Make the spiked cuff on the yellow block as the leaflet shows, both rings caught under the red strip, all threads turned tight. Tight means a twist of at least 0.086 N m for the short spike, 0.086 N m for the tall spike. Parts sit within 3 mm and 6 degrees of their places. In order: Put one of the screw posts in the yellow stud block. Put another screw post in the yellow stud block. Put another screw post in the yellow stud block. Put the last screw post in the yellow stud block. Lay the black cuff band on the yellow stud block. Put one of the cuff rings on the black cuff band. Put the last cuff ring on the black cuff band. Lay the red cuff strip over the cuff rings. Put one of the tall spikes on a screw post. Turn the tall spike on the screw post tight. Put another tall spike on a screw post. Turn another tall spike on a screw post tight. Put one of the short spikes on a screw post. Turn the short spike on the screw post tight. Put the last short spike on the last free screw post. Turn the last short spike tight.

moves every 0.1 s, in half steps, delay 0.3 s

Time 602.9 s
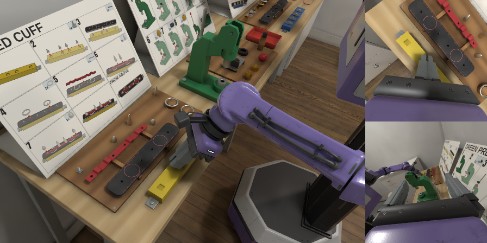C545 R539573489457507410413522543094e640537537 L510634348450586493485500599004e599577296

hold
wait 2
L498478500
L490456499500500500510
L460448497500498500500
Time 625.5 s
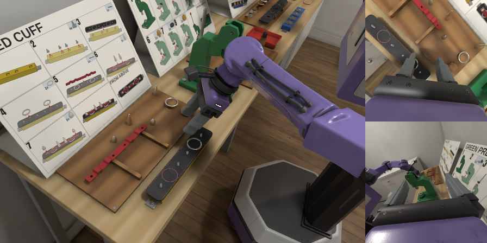C545 R539573489457507410413522543094e640537537 L515625377454589497495501600053e580567303

L465504609502542504500e441476565
L473516587502534502500
L483530560502524502500
L491532531
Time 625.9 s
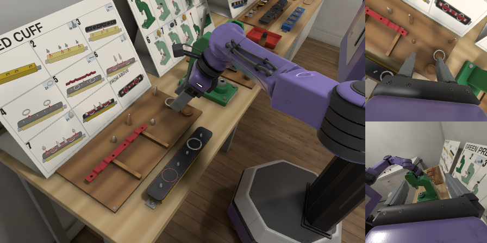C545 R539573489457507410413522543094e640537537 L509625397454588509522501598053e566558315

L495524510
L498514502
hold
hold
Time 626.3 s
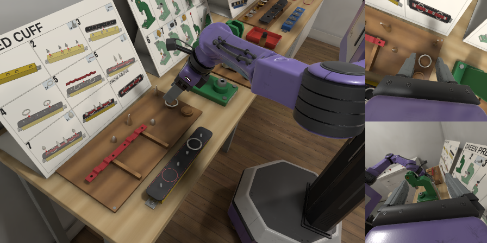C545 R539573489457507410413522543094e640537537 L505630407455588516535501594053e559556323

hold
L496514500
L492526503
L492530503
L496524500502500500500
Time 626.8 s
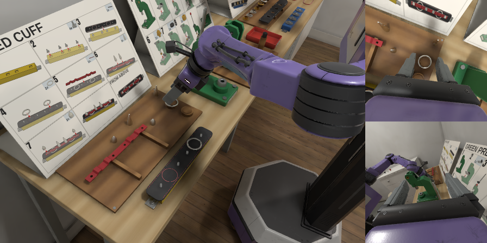C545 R539573489457507410413522543094e640537537 L505631407454587516535500594053e559557324

hold
hold
L500500500
hold
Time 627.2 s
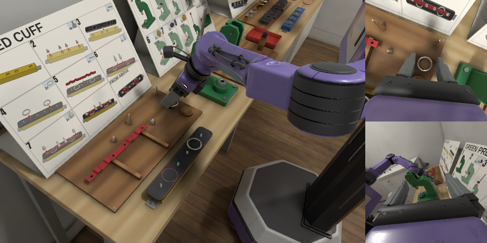C545 R538573489457507410413522543094e640537537 L504635408455588517535500594053e558558325

hold
L500500500500500500460
L500500500500500500460
L500498500500500500460
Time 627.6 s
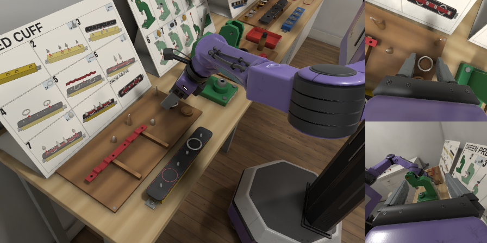C545 R539573489457507410413522543094e640537537 L504636407455587517535499594053e558558325

L500498500500500500490
L500498500500500500490
L500500500500500500490
hold
hold
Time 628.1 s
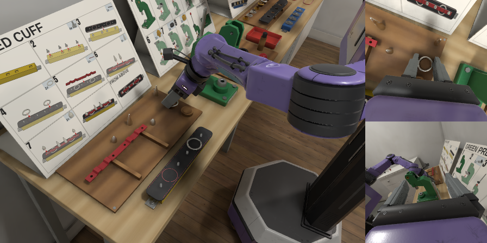C545 R539573489457507410413522543094e640537537 L504636407455587517535499594039e558558325

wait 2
L502476498
L501452492
L501434466500494500500
L501434438500486498500
L500454406500478498500
L500476384500474498500
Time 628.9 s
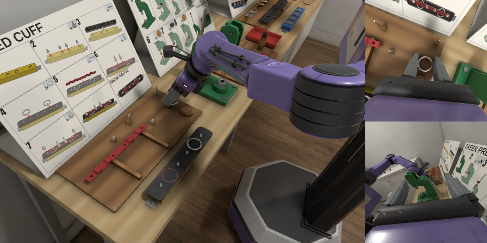C545 R538573489457507410413522543094e640537537 L504634407454587517535499594039e559557324

L501496371498470500500
L501500367498470500500
L501502369498470500500
L501500369498470500500
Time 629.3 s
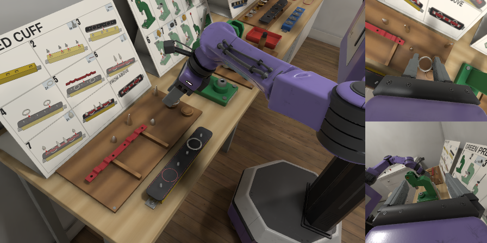C545 R539573489457507410412522543094e639537537 L504623393453588513525499597039e568559313

L501502367498470500500
L501502367498470500500
L501506371500470498500
L502510381500470498500e561532483
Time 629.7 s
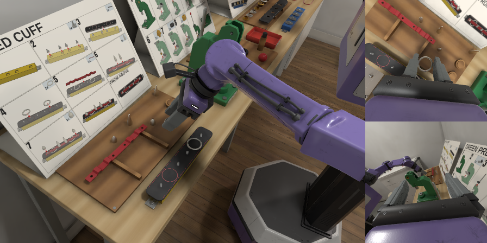C545 R539573489457507410413522543094e639537537 L504623370452587504507499600039e582569302

L502524411498478498500
L501536444498486500500
L500538472
L499528488
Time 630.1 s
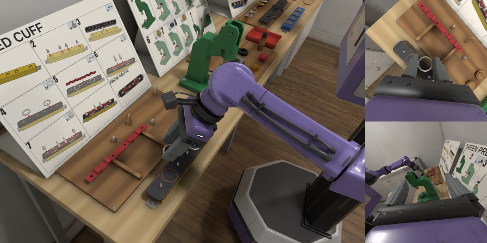C545 R539573489457507410413522543094e639537537 L505624348452588496490499599039e596578297

L500514496
hold
hold
hold
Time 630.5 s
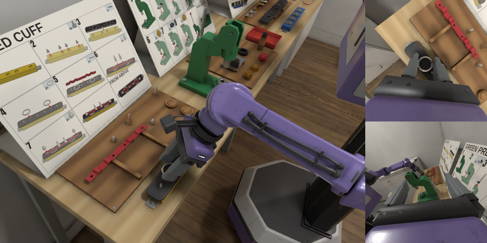C545 R539573489457507410413522543094e640537537 L504630341452588493483499599039e599579296

L500506500
L500512500
L500516500
L500512500
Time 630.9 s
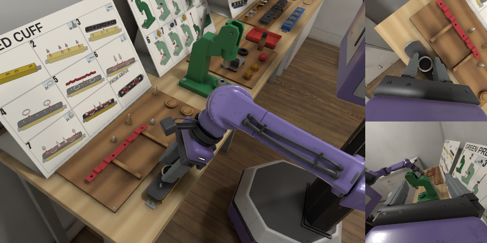C545 R539573489457507410413522543094e640537537 L505630340452588493483499599039e599579296

L500508500
hold
hold
hold
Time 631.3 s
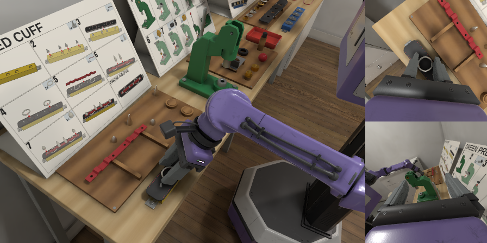C545 R539573489457507410413522543094e640537537 L505633340452588493483499599039e599579296

L502500500500500500510
L502500500500500500508
hold
hold
hold
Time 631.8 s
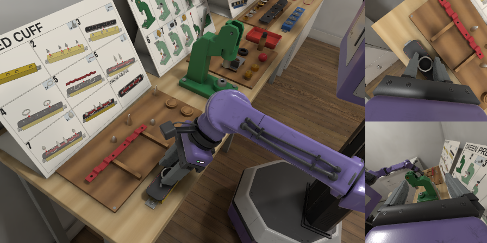C545 R539573489457507410413522543094e640537537 L505633340452588493483499599048e599579296

hold
L496478502
L490456505500498500484
L473450514500482500500
L454462522500462500500
L433480532498446500500
L421492537498436500500
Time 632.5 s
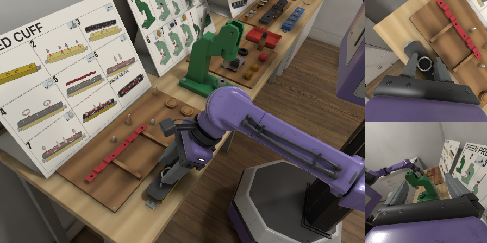C545 R539573489457507410413522543094e640537537 L504631341452588493483499599043e599579296

L415498540498434500500
L417498541498432502500
L419498541498434502500
L423500543498436502500
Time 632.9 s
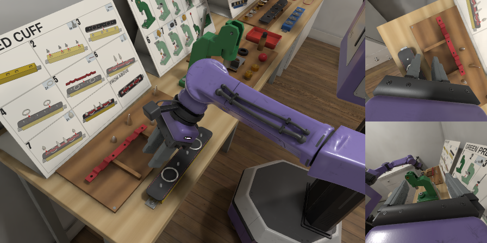C545 R539573489457507410413522543094e640537537 L494625345457588479457500590031e581568302

L439514535500450502500
L458526528500466502500
L481530512
L492522503500494500500
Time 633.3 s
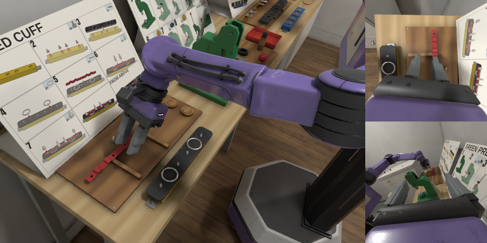C545 R539573489457507410413522543094e640537537 L479625352469587462424501565031e560556322

L500512498
hold
hold
hold
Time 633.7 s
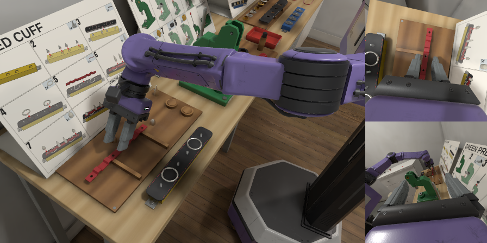C545 R538573489457507410413522543094e640537537 L474630355474587458415500553031e554556333

hold
L500514500500500502497
L500526500
L500530500
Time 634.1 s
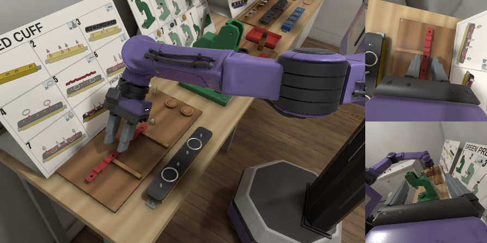C545 R539573489457507410413522543094e640537537 L474630356474587458415500553031e553557333

L500522500
L500514500
hold
hold
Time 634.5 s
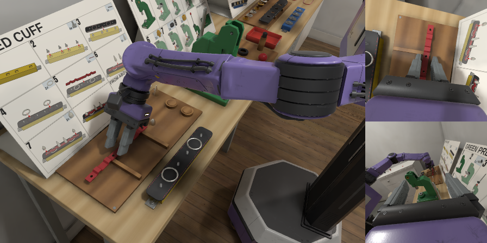C545 R539573489457507410413522543094e640537537 L474634356474587458415500553028e553558333

hold
L500498500500498500473
hold
hold
hold
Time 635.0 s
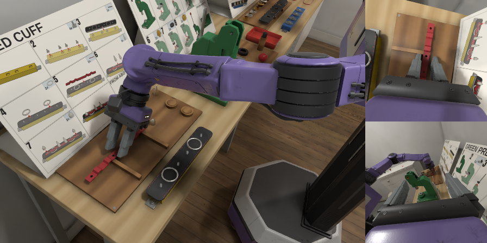C545 R539573489457507410413522543094e640537537 L474636356474587458415500553028e553559333

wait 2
L504480500
L510458499
L532442495
L560442493
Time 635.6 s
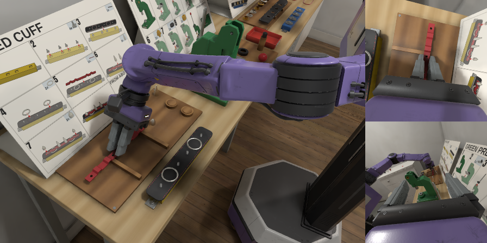C545 R539573489457507410413522543094e640537537 L474635356474587458415500552016e553559333

L587460488
L605480487
L615496484
L617502484
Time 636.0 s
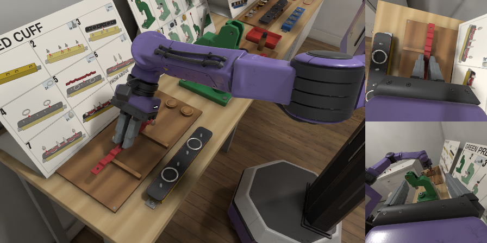C545 R539573489457507410413522543094e639537537 L480626355473587458415499552016e556555328

L613504486
L603506489
L578518491
L550528494500500498500
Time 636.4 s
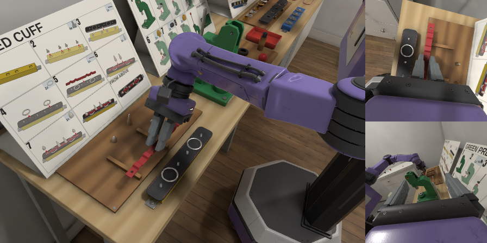C545 R539573489457507410412522543094e639537537 L497624352473587458415499552016e566556315

L524530496
L510524499
hold
hold
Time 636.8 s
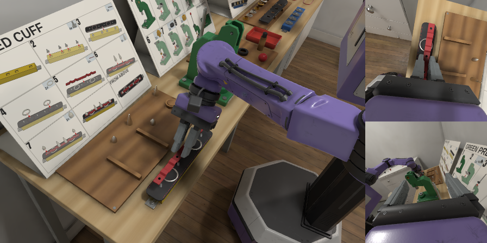C545 R539573489457507410412522543094e639537537 L512627351473587458415499552016e574561307

hold
hold
L500504500
L500508500
L500510500
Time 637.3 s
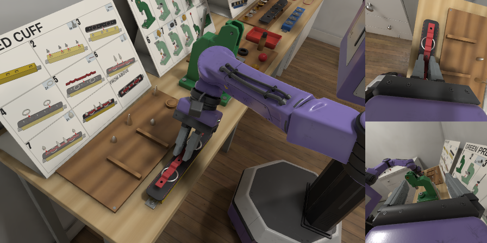C545 R539573489457507410413522543094e640537537 L513630351474587458415500552016e575562307

L500512500
L500512500
L500512500
hold
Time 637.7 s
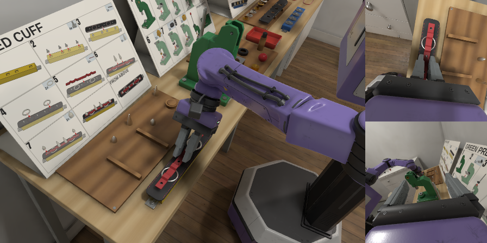C545 R539573489457507410413522543094e640537537 L513631351474587458415500552016e574562307

hold
hold
L500500500500500500510
L500500500500500500508
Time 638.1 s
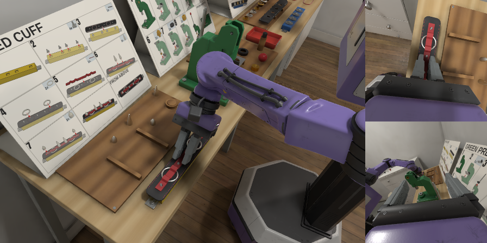C545 R539573489457507410413522543094e640537537 L513633351474587458415500552016e574562307

hold
hold
hold
hold
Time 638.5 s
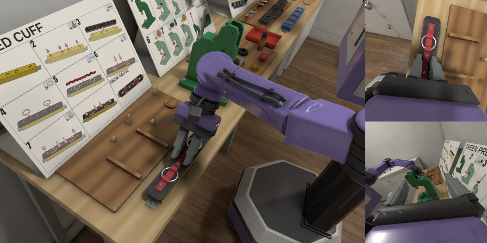C545 R539573489457507410413522543094e640537537 L513633351474587458415500552024e574562307

L500478500
L496456504502498500506
L485440515506492495500
L468442529511482493500e470472527
L448458551519470488500
L432480568529460487500
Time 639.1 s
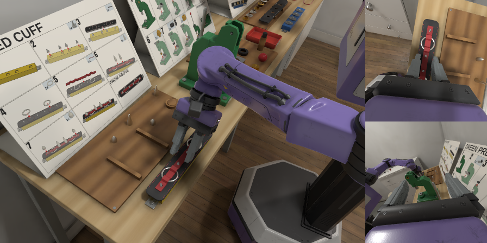C545 R539573489457507410413522543094e639537537 L513629351474587459414499552030e574562307

L421496581533454487500
L415502586537452491500
L413504586538452493500
L413504584540452497500
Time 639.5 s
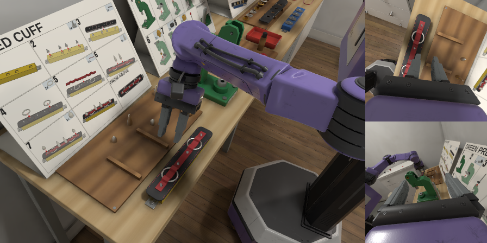C545 R539573489457507410413522543094e639537537 L504622360488593466406500535030e567556315

L417506582538452499500
L422510573534456501500
L440520553524468502500
L463530531514482503500
